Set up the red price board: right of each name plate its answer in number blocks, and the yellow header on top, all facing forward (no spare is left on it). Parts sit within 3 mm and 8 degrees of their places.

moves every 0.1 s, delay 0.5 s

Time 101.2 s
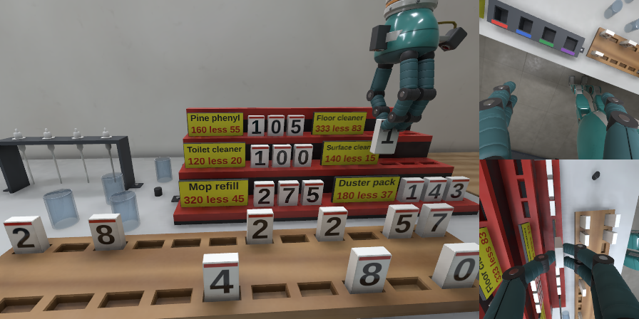C517 R564509340500600496504496400007t500488645i512512647m488512646e614447287 L402479257500600500594500535126t500575645i512426647m488426647e377433187 E479518

R501512501
R500504500
R500501500
hold
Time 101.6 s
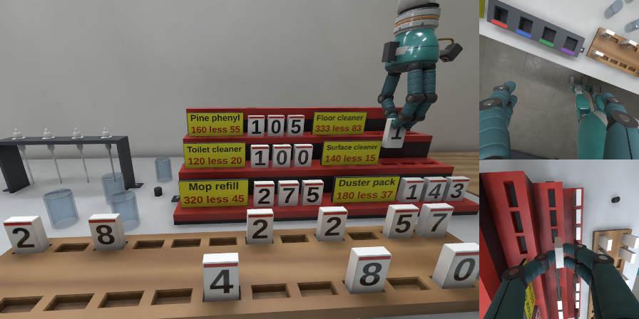C517 R576514353500600496504496400007t500488645i512512647m488512646e611449290 L402479257499600500594500535126t500575645i512426647m488426647e377433187 E479518

hold
R500505500
R501509500499499500500
R501510499
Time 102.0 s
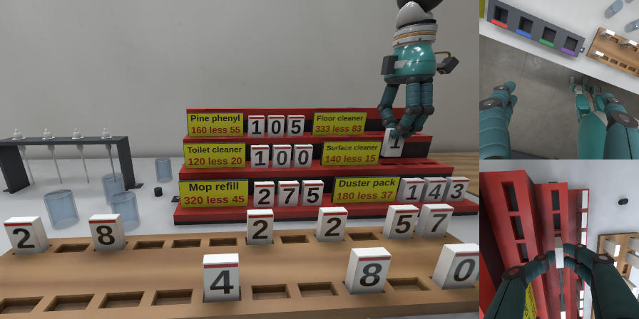C517 R577517353500600496504496400007t500488645i512512647m488512646e611450290 L402480257500600500594500535126t500575645i512426647m488426647e377433187 E479518

R500508500
R500508500
R500509500
R500508500
R500506500
